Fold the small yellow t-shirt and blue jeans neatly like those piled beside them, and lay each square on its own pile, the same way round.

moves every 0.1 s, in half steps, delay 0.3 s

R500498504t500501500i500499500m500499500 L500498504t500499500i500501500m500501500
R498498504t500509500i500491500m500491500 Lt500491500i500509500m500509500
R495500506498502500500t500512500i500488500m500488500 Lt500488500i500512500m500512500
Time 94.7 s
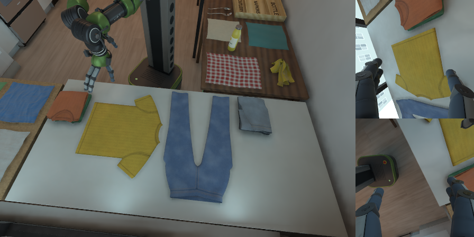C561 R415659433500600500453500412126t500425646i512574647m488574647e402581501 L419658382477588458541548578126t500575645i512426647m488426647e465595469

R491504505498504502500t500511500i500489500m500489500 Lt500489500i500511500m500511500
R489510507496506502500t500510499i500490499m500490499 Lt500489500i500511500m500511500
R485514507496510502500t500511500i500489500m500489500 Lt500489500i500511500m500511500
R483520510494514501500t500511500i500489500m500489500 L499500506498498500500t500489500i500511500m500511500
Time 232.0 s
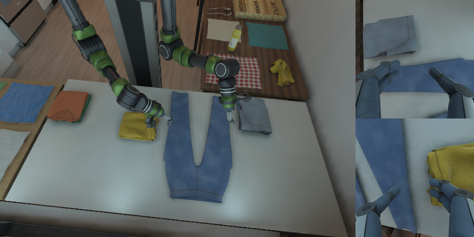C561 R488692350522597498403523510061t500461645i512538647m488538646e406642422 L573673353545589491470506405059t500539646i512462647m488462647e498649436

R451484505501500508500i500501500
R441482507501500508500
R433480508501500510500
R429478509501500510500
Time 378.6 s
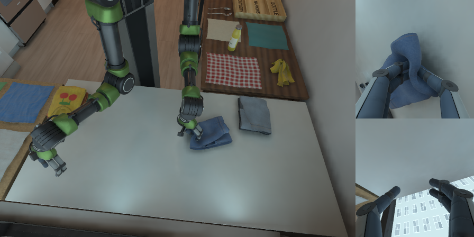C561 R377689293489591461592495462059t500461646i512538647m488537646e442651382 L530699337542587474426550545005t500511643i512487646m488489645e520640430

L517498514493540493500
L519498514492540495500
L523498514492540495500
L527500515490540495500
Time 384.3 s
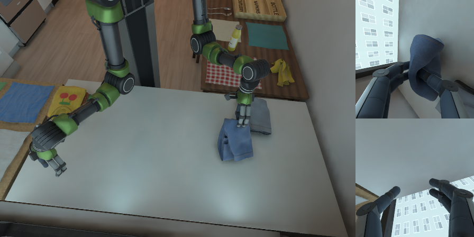C561 R377689293489591461592495462059t500461646i512538647m488537646e442651382 L576668339496567426503574567005t500510643i512488646m488489645e538643440

L522496498498504500500
L526494498500504500500
L530494499500504500500
L534492497500506498500
L538492498500506498500
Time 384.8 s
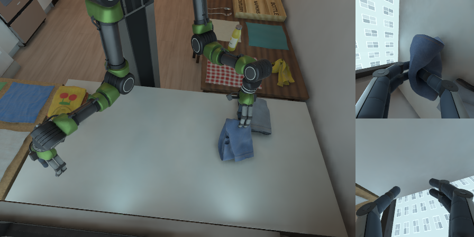C561 R377689293489591461592495462059t500461646i512538647m488537646e442651382 L578667338495567426504574567005t500510643i512488646m488489645e539643439

L541492496500506500500
L543494496500506500500
L547494496500506500500
L547496494498506500500
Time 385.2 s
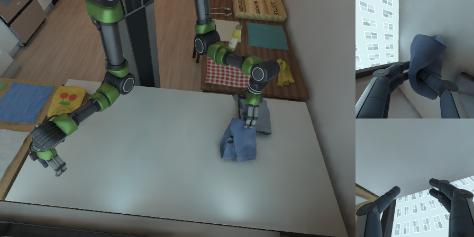C561 R377689293489591461592495462059t500461646i512538647m488537646e442651382 L584666337493567426507574567005t500510643i512488646m488489645e542641437

L549496495498506500500
L549498497
L549496497500504498500
L547498496500504498500
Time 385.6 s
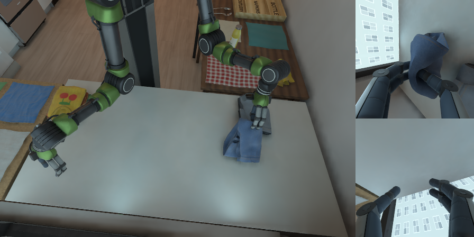C561 R377689293489591461592495462059t500461646i512538647m488537646e442651382 L592666336490567426509574566005t500510643i512488646m488489645e547638434

L547496496
L544498498500504500500
L542496498
L538498498
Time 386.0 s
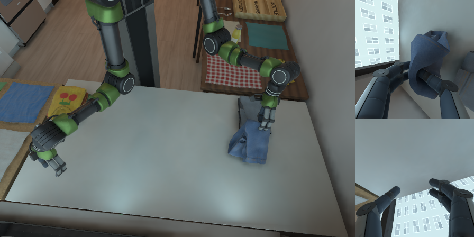C561 R377688293489591461592495462059t500461646i512538647m488537646e442651382 L600666334488567427511574566005t500510643i512488646m488489645e552634431

L534498499500502498500
L530498501
L524496500
L516498501498502500500
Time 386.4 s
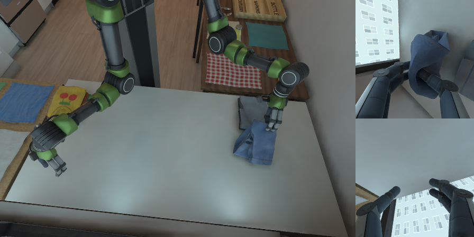C561 R377688293489591461592495462059t500461646i512538647m488537646e442651382 L607666333487567427512574566005t500510643i512488646m488489645e557630428

hold
hold
L500496502500500500500
hold
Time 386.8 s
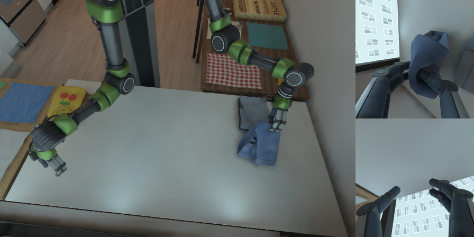C561 R377689293489591461592495462059t500461646i512538647m488537646e442651382 L611666333486567427513574566005t500510643i512488646m488489645e560628427

hold
L500498504
hold
hold
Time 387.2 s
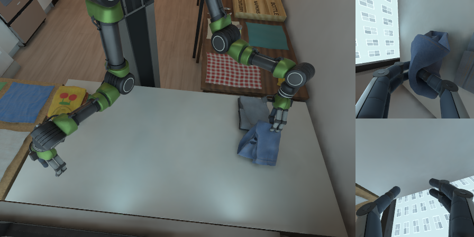C561 R377689293489591461592495462059t500461646i512538647m488537646e442651382 L611666333486567427513574566005t500510643i512488646m488489645e560628427

L503498508
L507498515500498500500
L510498523
L513500527
L515500532500498500500
L515500534498496500500
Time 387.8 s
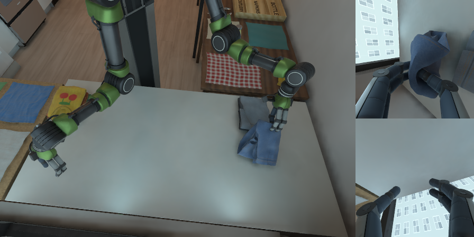C561 R377689293489591461592495462059t500461646i512538647m488537646e442651382 L612666334486567427512574566005t500510643i512488646m488489645e560628427

L513500537
L510502541500496500500
L508502543500496500500
L506508545
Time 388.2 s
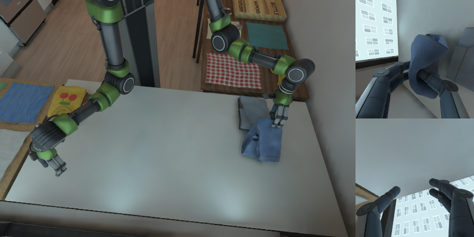C561 R377688293489591461592495462059t500461646i512538647m488537646e442651382 L614666338487567427511574566005t500510643i512488646m488489645e561629430

L506510547500496500500
L505514549
L505516551500496500500
L505518553
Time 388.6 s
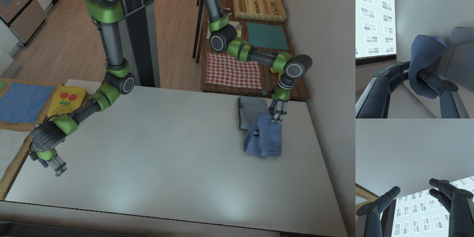C561 R377688293489591461592495462059t500461646i512538647m488537646e442651382 L616667346489567427510574566005t500510643i512488646m488489645e560632434

L503520553498496500500
L501520550
L501522550498496500500
L501520548496496500500
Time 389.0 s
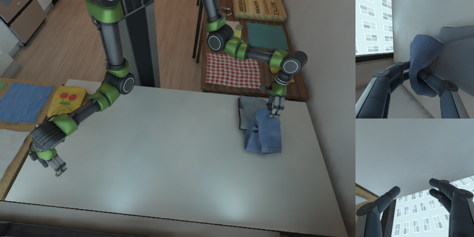C561 R377688293489591461592495462059t500461646i512538647m488537646e442651382 L617670354490567426508574567005t500510643i512488646m488489645e558636439

L499520548496496500500
L497520548496496500500
L498520546
L498520546498498500500
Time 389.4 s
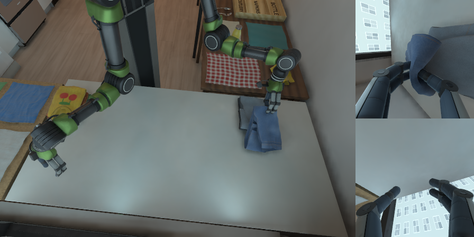C561 R377688293489591461592495462059t500461646i512538647m488537646e442651382 L617674362492566425507575565005t500511643i512488646m488489645e555639445

L498518544498498500500
L494516544
L494516542498500500500t500489495
L492514539
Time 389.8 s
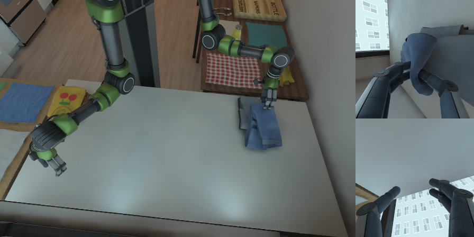C561 R377688293489591461592495462059t500461646i512538647m488537646e442651382 L617677368493565424506576565005t500511643i512488646m488489645e551642450

L493512535498500500500
L493512533
L493510529
L494508526498500502500
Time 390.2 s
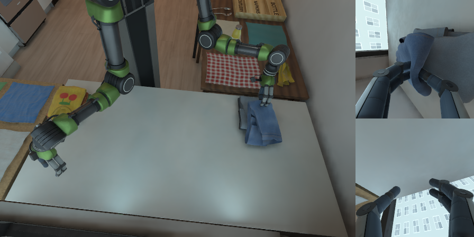C561 R377688293489591461592495462059t500461646i512538647m488537646e442651382 L616681375493564423506577564005t500511643i512488646m488489645e548645454

hold
hold
hold
hold
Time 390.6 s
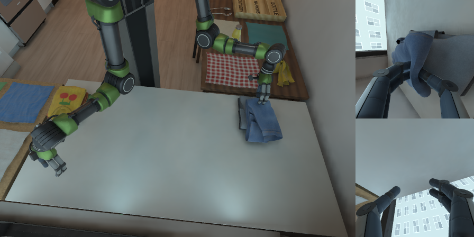C561 R377688293489591461592495462059t500461646i512538647m488537646e442651382 L615683380493563423505578563005t500511643i512488646m488489645e546646457

hold
L498498504
hold
hold
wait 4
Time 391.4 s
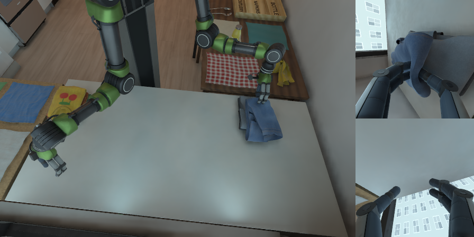C561 R377688293489591461592495462059t500461646i512538647m488537646e442651382 L615683380493563423505578563005t500511643i512488646m488489645e545646458

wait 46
L496498504500502500500
L491500505500504500500
L485500505500506500500
L481500506500506500500
L479500508500508500500
L479502510500508500500
L479502512500510500500
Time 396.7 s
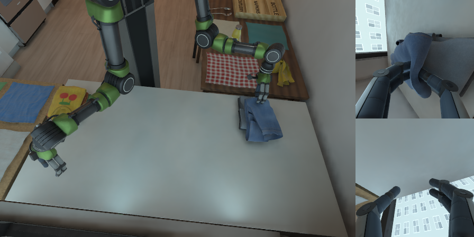C561 R377688293489591461592495462059t500461646i512538647m488537646e442651382 L613683381491563423506578563005t500511643i512488646m488489645e545646458

L479504514500510500500
L478506518500510500500
L478508522500510500500
L481508526500508500500
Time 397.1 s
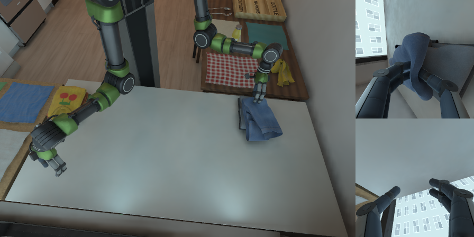C561 R377688293489591461592495462059t500461646i512538647m488537646e442651382 L610684382488563423509578562004t500511643i512488646m488489645e543647459

L485510529500506500500
L493514531
L499518532
L507518529500498500500
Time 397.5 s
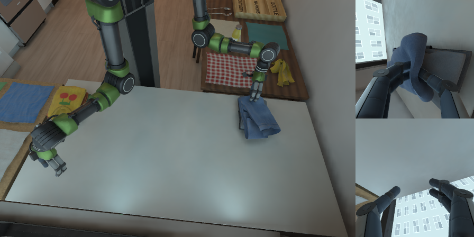C561 R377688293489591461592495462059t500461646i512538647m488537646e442651382 L607685385484563424513577562004t500511643i512488646m488489645e541648461

L512518521500496500500
L515516515500494500500
L517514512500494498500
L519510508500494498500
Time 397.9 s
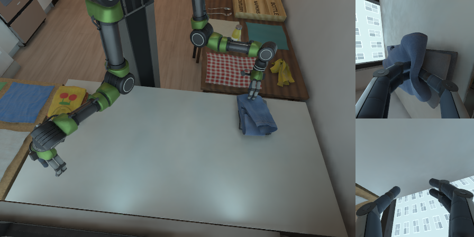C561 R377688293489591461592495462059t500461646i512538647m488537646e442651382 L606688390483563424513578562004t500511643i512488646m488489645e539649463

L522510504
L520508502500496500500
L518506502500496500500
L512502501
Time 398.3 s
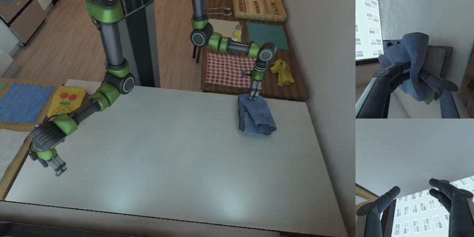C561 R377688293489591461592495462059t500461646i512538647m488537646e442651382 L610691391486563424511577562004t500511643i512488646m488489645e539649463

L506502503
hold
hold
hold
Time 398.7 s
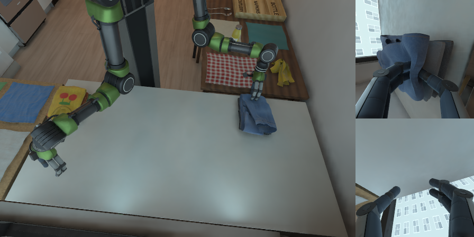C561 R377688293489591461592495462059t500461646i512538647m488537646e442651382 L612692391488563424510577562004t500511643i512488646m488489645e541648463

hold
L502500504
L501500506
L501500508
L501502512
L501502514
L503502514
L501502512
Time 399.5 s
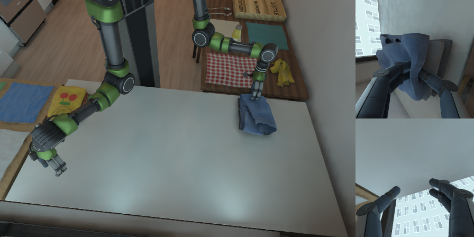C561 R377688293489591461592495462059t500461646i512538647m488537646e442651382 L613692392488563424510577563005t500511643i512488646m488489645e541648463

L501502510
hold
L499500506
hold
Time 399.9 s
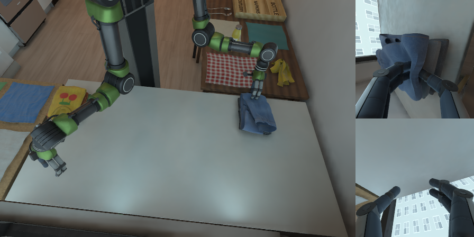C561 R377688293489591461592495462059t500461646i512538647m488537646e442651382 L613692394488563423510578562005t500510643i512488646m488489645e541648463

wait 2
L498494500t500491496i500508497m500509497
L498488498t500498499i500502499m500502499
L498486496t500510502i500492501m500492501
L499486494t500508502i500494501m500493501
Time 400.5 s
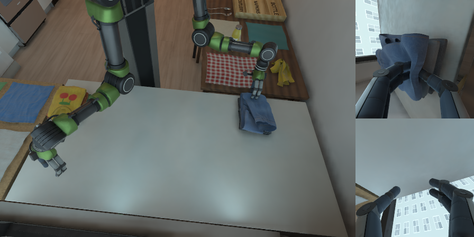C561 R377688293489591461592495462059t500461646i512538647m488537646e442651382 L613692394488563423510578562005t500510643i512488646m488488645e541648463

L497488492t500517502i500485501m500485501
L497488492t500509501i500494500m500494500
L498492498t500517500i500489500m500489500
L499496506t500519500i500490500m500490500
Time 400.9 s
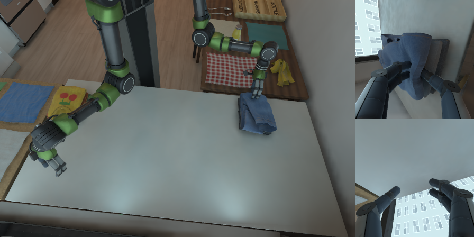C561 R377688293489591461592495462059t500461646i512538647m488537646e442651382 L613690394488563424510577563016t500517645i512484646m488484646e541648463

L502498516t500519499i500491500
L502502524t500517500m500495500
L503504532t500515500
L503504536
